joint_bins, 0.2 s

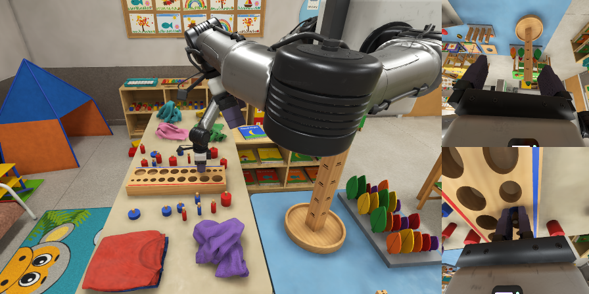R joints 56 34 -105 73 68 -51 53, 481 -249 74, 0 0 -100, -4 -100 0, 15. L joints 92 41 -87 117 115 -102 -111, 381 161 527, -40 7 -91, -18 -98 0, 94. Torso joints 537. Base. Camera 463 700 754, -7 -86 -51, -100 8 0

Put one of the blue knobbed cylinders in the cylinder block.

128 128 128 127 128 128 127 69 128 128 128 128 128 128 128 255 128 128 128 128
